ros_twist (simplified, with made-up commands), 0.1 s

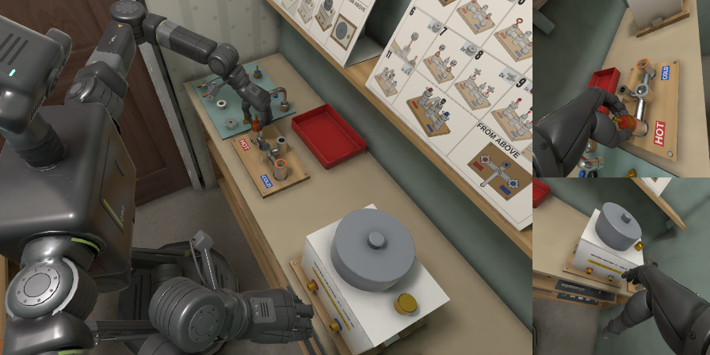R 362 -293 237, 0 0 -100, 100 0 0, 96, tips 15 -12 123, 21 106 124, 4 106 125, -13 107 122, -28 104 102. L 425 315 103, -1 1 -100, -83 55 1, 22, tips 15 -24 124, 24 -61 125, 6 -61 125, -10 -43 56, -22 -42 51. Base. Camera 347 -406 834, 8 56 -82, 99 -17 -2

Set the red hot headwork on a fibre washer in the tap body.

right_twist: {linear: {x: 0.000, y: 0.000, z: 0.000}, angular: {x: 0.00, y: 0.00, z: 0.00}}
right_gripper: {position: 0.096}
right_thumb: {thumb_x: 0.000, thumb_y: 0.000, thumb_z: 0.000}
right_index: {index_x: 0.000, index_y: 0.000, index_z: 0.000}
right_middle: {middle_x: 0.000, middle_y: 0.000, middle_z: 0.000}
right_ring: {ring_x: 0.000, ring_y: 0.000, ring_z: 0.000}
right_little: {little_x: 0.000, little_y: 0.000, little_z: 0.000}
left_twist: {linear: {x: -0.005, y: -0.007, z: 0.005}, angular: {x: 0.00, y: 0.02, z: -1.44}}
left_gripper: {position: 0.007}
left_thumb: {thumb_x: 0.000, thumb_y: 0.000, thumb_z: 0.000}
left_index: {index_x: 0.000, index_y: 0.000, index_z: 0.000}
left_middle: {middle_x: 0.000, middle_y: 0.000, middle_z: 0.000}
left_ring: {ring_x: 0.000, ring_y: 0.000, ring_z: 0.000}
left_little: {little_x: 0.000, little_y: 0.000, little_z: 0.000}
cmd_vel: {linear: {x: 0.000, y: 0.000}, angular: {z: 0.00}}
